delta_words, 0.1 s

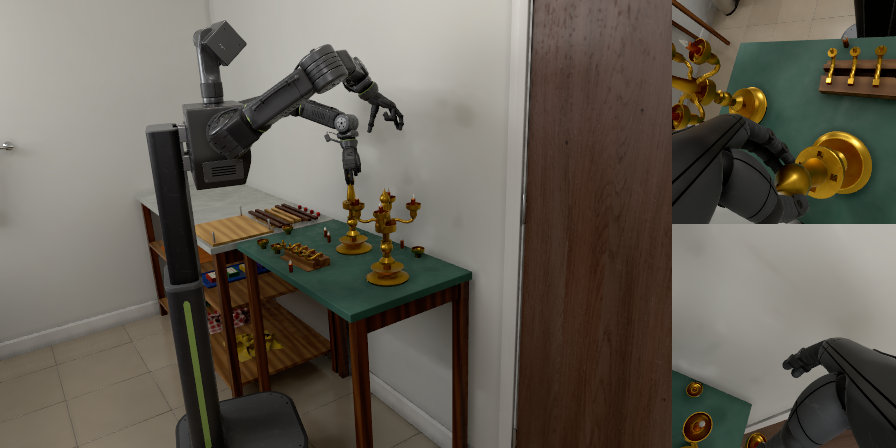R 139 212 1693, 0 100 0, 95 0 31, 81, tips 13 -11 103, 20 89 104, 5 90 105, -8 34 56, -18 33 50. L 25 418 1929, 8 90 44, 0 -44 90, 27, tips 13 -20 104, 19 -60 105, 5 -59 105, -8 -36 47, -18 -35 43. Base. Camera 695, -2 29 96, 100 6 0

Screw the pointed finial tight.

R tipaway 0t500500500i500500500m500500500r500500500l500500500 L left 1 down 1 cw 36 close 15t501481494i499509498m500508498r500501500l500500500 B500500500
